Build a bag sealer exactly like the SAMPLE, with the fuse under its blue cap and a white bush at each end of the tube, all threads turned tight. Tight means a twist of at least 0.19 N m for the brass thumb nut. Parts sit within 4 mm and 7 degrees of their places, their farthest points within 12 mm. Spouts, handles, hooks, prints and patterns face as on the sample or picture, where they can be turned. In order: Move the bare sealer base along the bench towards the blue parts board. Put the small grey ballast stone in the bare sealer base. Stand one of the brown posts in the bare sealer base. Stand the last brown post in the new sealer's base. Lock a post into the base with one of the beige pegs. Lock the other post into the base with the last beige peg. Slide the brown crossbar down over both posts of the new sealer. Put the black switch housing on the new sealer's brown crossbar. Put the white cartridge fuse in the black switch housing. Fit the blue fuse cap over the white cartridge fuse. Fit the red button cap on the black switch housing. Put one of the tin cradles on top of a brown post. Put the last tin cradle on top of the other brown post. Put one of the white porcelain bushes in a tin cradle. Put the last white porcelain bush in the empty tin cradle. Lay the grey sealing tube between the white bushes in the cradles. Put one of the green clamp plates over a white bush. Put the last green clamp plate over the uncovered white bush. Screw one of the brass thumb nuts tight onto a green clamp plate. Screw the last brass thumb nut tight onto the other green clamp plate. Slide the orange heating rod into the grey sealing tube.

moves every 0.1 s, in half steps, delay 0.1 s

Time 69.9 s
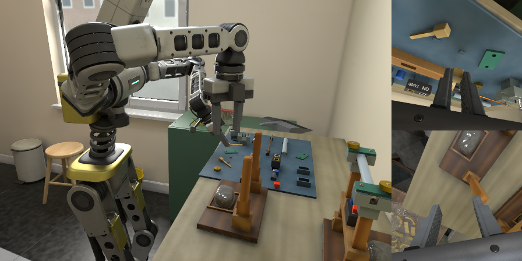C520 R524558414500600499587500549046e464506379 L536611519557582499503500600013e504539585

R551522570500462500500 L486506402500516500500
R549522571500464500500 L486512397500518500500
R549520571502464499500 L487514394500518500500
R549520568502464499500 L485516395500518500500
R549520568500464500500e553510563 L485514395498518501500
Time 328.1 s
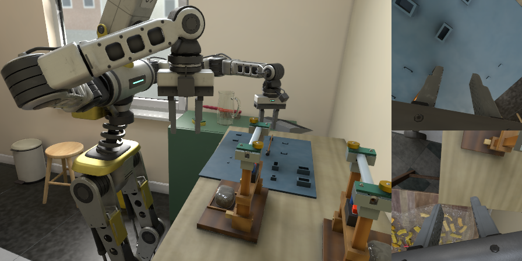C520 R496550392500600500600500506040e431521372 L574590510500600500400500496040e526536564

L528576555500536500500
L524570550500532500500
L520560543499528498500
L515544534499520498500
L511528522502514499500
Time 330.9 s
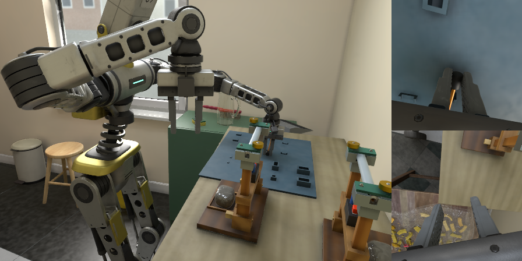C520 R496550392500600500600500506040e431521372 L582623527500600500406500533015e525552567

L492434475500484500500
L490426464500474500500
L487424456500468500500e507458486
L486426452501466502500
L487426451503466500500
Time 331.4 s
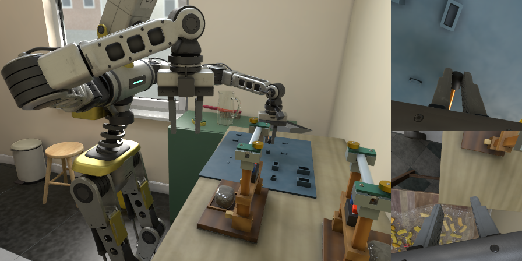C520 R496550392500600500600500506040e431521373 L580605518500600500401500511015e526542565

L487424451502466499500
L486424452500466500500
L486426452500464500500
L487426453500464500500
L487426453500466500500
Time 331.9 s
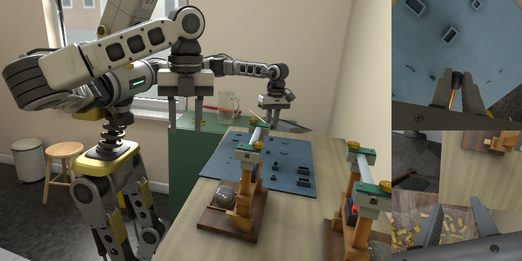C520 R496550392500600500600500506040e431521373 L577586506500600500402500481015e527534558

L487426453500466500500
L487426451500466500500
L486426452500466500500
L488434458502470499500
L490444464502474499500
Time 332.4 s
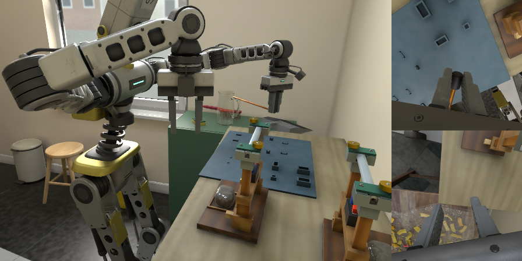C520 R496550392500600500600500506040e431521373 L573565492500600500414500449015e525524545

L492458472500482500500
L496472483500488500500
L499486493
L499496498501498502500
hold
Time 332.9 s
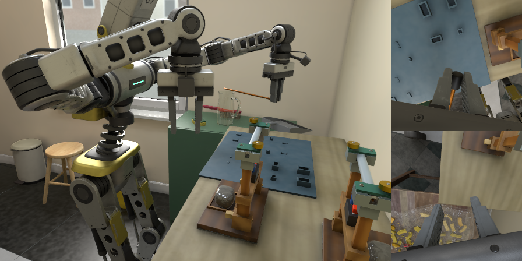C520 R496550392500600500600500506040e431521373 L571555486501600500423501436015e523519536

hold
hold
B501500495
B503500487
B506500478
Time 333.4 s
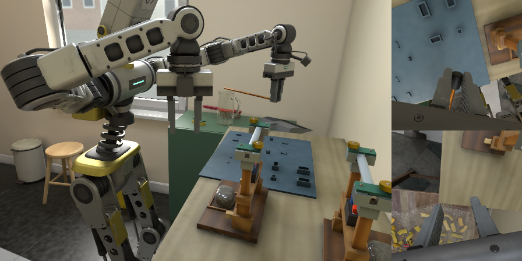C520 R495550391500600500600500505040e431521372 L571555484500600500422500437015e523519535

L500500497 B508500469
R499500498 B510500460
L499498498 B512499452
R499500498 B514499444
B515499438
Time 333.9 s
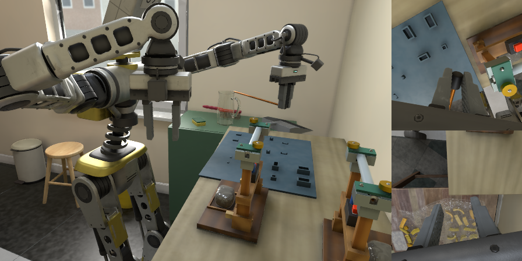C520 R483550380500600500599500490040e418521371 L572555461500600500414500449015e531519520

L499500498 B516499433
R497500500 B518499429
B519499425
B519499422
B519498421
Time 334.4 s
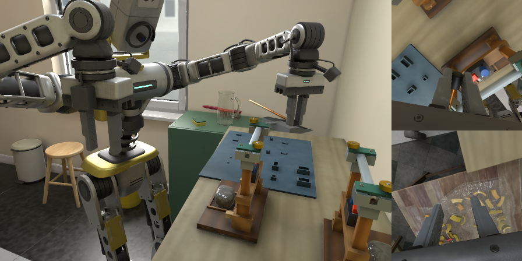C520 R457550364500600500593500463040e393521373 L565555418500600501403500474015e541519487

L497498500 B520498421
B520499422
B519499424
B518499427
B517499430
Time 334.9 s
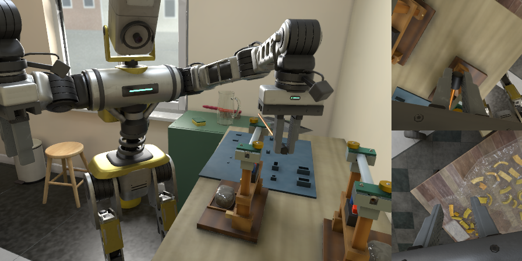C520 R425550356500600500578500437040e366521384 L544555375500600501400500504015e542519448

R500500500 B516499435
L501500502 B514499442
B513499449
B511499456
B509500463
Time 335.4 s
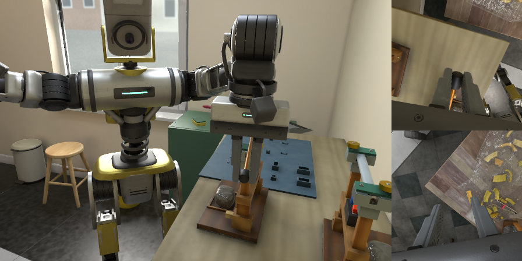C520 R398550357500600500560500420040e346521400 L518555347500600500404500528015e532519415

R502500499 L501498502 B507500472
L503498503 B505500482
R503500500 B502500491
L503500500
hold
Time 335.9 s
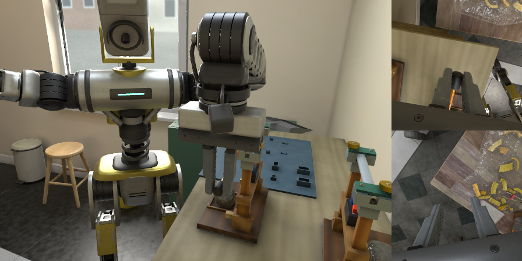C520 R391550358500600500555500417040e342521404 L510555340500600500406500534015e529519407

hold
hold
hold
hold
L500482500
L500468500
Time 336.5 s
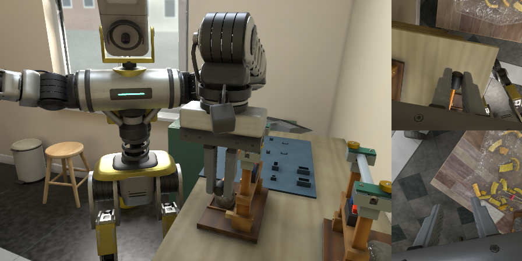C520 R391550358500600500555500417040e342521404 L511555341500600500406500534015e529519408

L498466501
L498474501
L500492500
L502514499
L502540499
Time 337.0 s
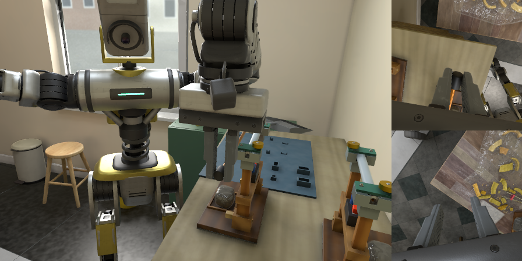C520 R391550358500600500555500417040e342521404 L510550340500600500406500534015e526517407

L502558499
L500570500
L500572500
L500558500
L498540501
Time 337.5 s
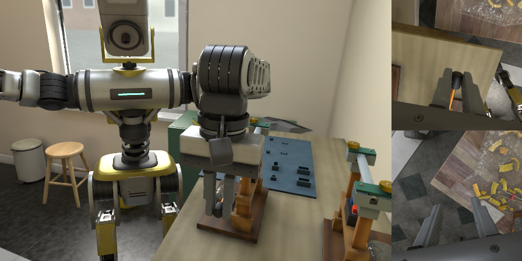C520 R391550358500600500555500417040e342521404 L511566340500600500406500534015e532524407

L498518501
hold
L500498500
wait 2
L501500507
L504500515
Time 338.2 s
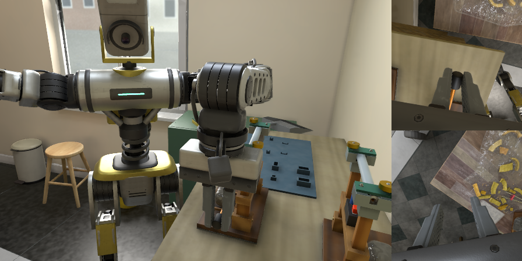C520 R391550358500600500555500417040e342521404 L511570340500600500406500534015e534526407

L507498518
L507498518
L507500518
L507500518
L507500518
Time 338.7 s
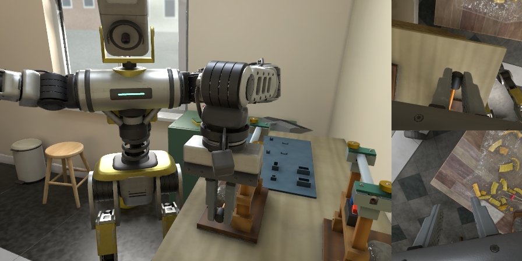C520 R391550358500600500555500417040e342521404 L512570344500600500406500534015e540526410

L506500516
L503498510
hold
hold
hold
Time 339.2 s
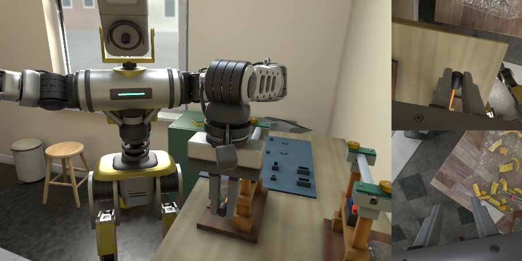C520 R391550358500600500555500417040e342521404 L513570348500600500406500534015e543526412

L504500515
L510500531
L516500541
L517500546
L517500548
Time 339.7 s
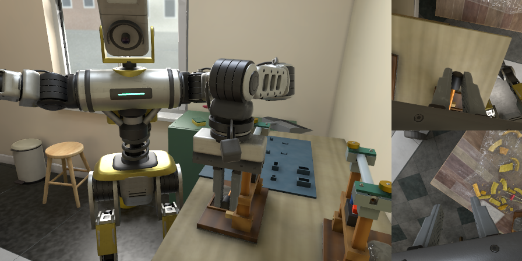C520 R391550358500600500555500417040e342521404 L516570355500600500406500534015e549526416

L517498548
L517498548
L517500548
L519500547
L519500547
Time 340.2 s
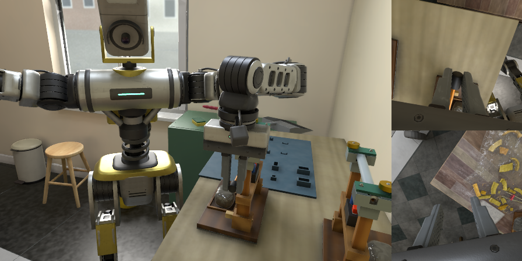C520 R391550358500600500555500417040e342521404 L521570369500600500406500534015e562527428

L517500548
L517500548
L517498548
L517498546
L517500546
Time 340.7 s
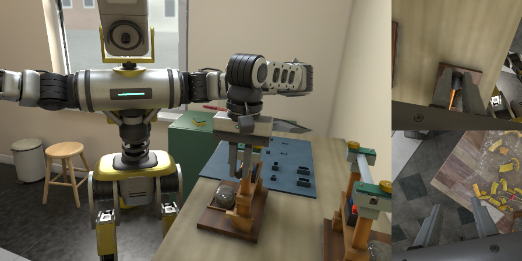C520 R391550358500600500555500417040e342521404 L525570381500600500406500534015e568528436

L516500544
L514500538
L510500531
L509500526e511496525
L509498524
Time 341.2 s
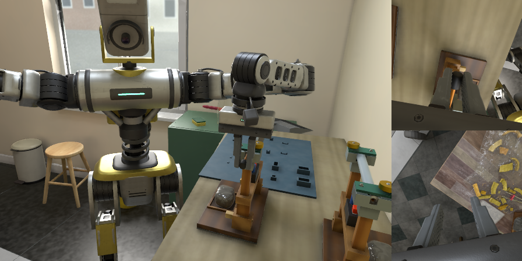C520 R391550358500600500555500417040e342521404 L529570392500600500406500534015e574530446

L509498524
L508500522
L507500520
L506498516501500502500
L505498509
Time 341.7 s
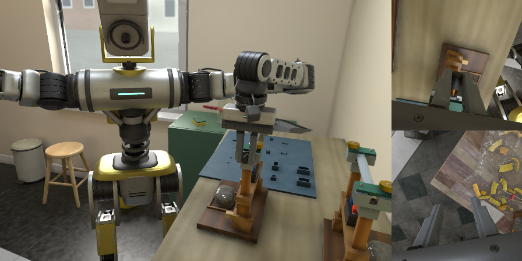C520 R391550358500600500555500417040e342521404 L531570398500600500406500534015e576530452

hold
L500500500
hold
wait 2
L502500499500500500516
hold
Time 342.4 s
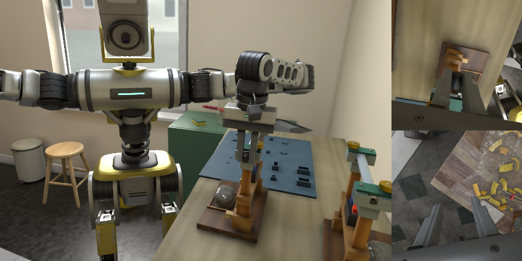C520 R391550358500600500555500417040e342521404 L532570398500600500406500534016e576530453

hold
hold
hold
hold
L500486500
L500468500
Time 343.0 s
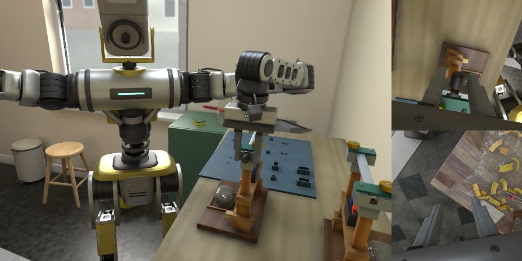C520 R391550358500600500555500417040e342521404 L532570398500600500406500534031e576530453

L498452501
L498442504
L496448517
L493462532
L490478547
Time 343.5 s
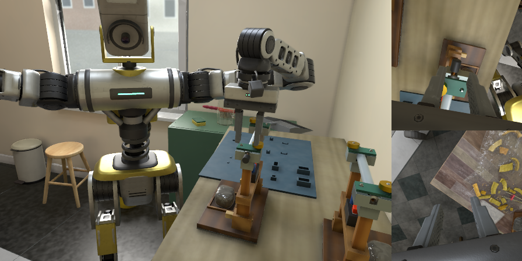C520 R391550358500600500555500417040e342521404 L531558400500600500406500534031e575526452

L488490557500500500538
L489498549
L491500533
L496500517
hold
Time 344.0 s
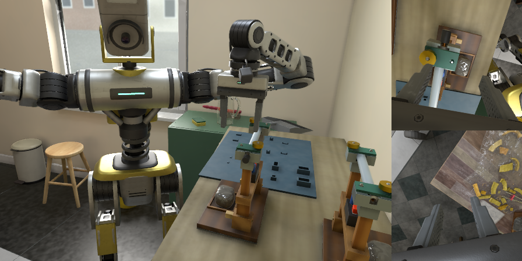C520 R391550358500600500555500417040e342521404 L529555413500600500406500534069e577526459

hold
hold
hold
hold
hold
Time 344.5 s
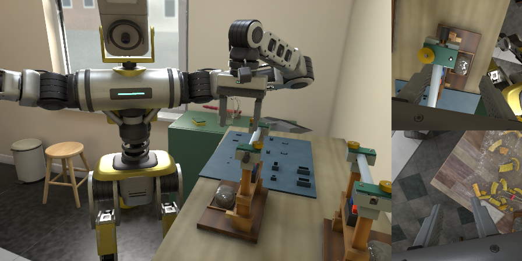C520 R391550358500600500555500417040e342521404 L528555413500600500406500534069e577526459

hold
hold
hold
hold
hold
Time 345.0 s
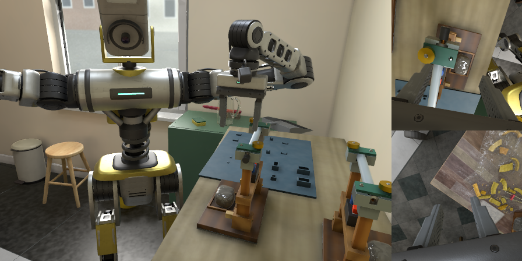C520 R391550358500600500555500417040e342521404 L528555413500600500406500534069e577526459

done
